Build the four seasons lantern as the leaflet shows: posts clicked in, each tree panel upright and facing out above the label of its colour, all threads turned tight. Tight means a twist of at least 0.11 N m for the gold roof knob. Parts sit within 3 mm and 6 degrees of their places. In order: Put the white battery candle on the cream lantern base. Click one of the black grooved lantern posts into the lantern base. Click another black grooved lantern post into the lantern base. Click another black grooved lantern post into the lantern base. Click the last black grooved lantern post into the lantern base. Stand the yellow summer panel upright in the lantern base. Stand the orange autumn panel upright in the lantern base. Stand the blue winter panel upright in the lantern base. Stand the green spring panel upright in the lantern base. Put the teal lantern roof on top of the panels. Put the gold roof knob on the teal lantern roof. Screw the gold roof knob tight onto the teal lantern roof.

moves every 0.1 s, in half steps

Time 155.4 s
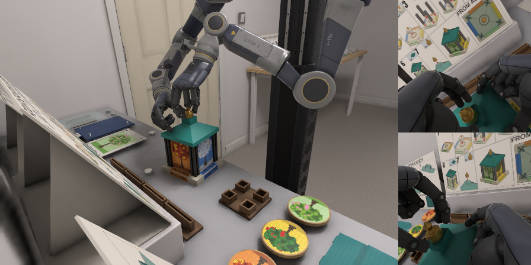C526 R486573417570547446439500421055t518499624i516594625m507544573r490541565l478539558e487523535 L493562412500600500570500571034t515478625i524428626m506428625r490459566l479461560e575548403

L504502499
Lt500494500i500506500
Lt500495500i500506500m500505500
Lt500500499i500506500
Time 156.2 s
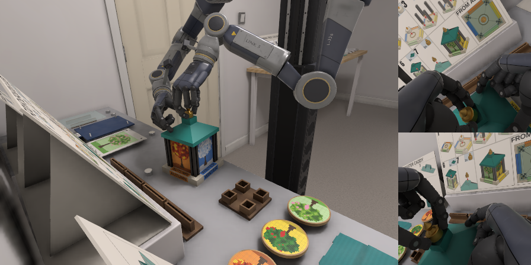C526 R486573417570547446439500421055t518499624i516594625m507544573r490541565l478539558e487523535 L493562412500600500572500570020t515474624i524438625m506439626r490459566l479461560e576549403

L503500500500554500500t500492499i499504500m500502499r500500499l500500499
L504500502503572500500t501487497i499507498m500503498r500500497l500500497e541510488
L504500502502582499500i499507498m500505498
L503500500500592500500t500487496i499508497m500506497r500500497
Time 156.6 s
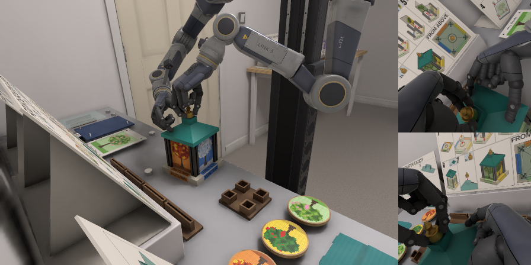C526 R486573417570547446439500421055t518499624i516594625m507544573r490541565l478539558e487523535 L493562412501600500596499526017t516471624i524439625m506439625r490459564l479460557e583551401

L503500500501598502500t500486496i498509497m499507497r500500497l501500498
L503500500501604502500t500485496l501499498
L503500500500608500500r500500497l501499498
L503500500500610500500r500500497l500500498
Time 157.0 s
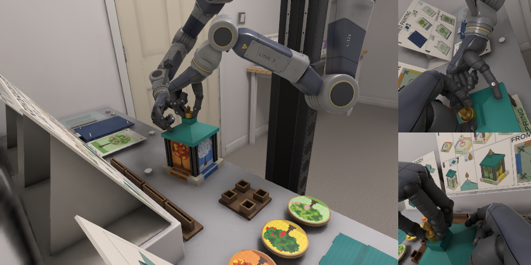C526 R486573417570547446439500421055t518499624i516594625m507544573r490541565l478539558e487523535 L493562412500600500587500451016t516471624i523439625m505440624r490459561l479460555e581548394

L502498499500610500500
L504498499502606499500i499511496m501505498r500499497l500500498
L506500501500604497500t498485496i499513496m501503499l500499498
L510500503499598498500t500485496i500514496m500503499
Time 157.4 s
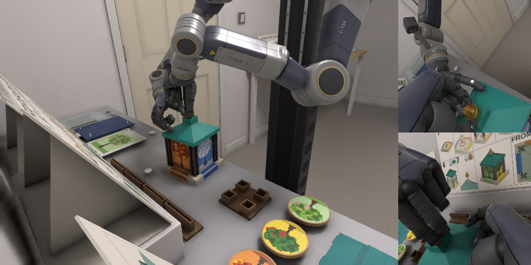C526 R486573417570546446439500421056t519497624i516594625m507544573r490541565l478539558e487523535 L492562412499600500526501403015t516469624i523434626m506445623r490459558l479460553e567538383

L514502502498590497500t501487496r499499498l500499499
L514502499498580497500l500499499
L515504497499568496500
L514506495498542494500r500499499
